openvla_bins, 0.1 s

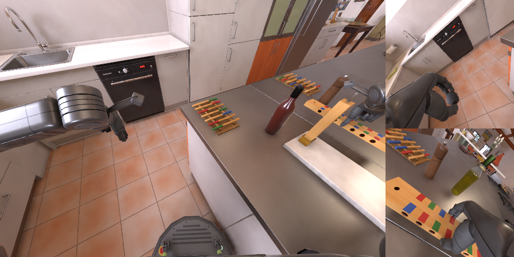R 717 -31 597, 0 67 74, 88 -35 32, 48, tips 15 16 124, 23 79 125, 6 79 126, -10 43 56, -22 42 51. L -254 22 458, 0 68 74, 53 63 -57, 27, tips 16 -26 124, 24 -68 125, 6 -67 125, -10 -43 56, -22 -41 51. Base. Head -2 45. Camera 495, 0 -67 -74

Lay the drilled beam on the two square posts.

119 115 114 128 126 126 89 128 128 128 128 128 128 128 128 128 128 128 128 128 128 128 128 128 128 128 128 128 31 128 128 128 128 128 128 128 128 128 128 128 128 128 128 128 128 128 128 128 128
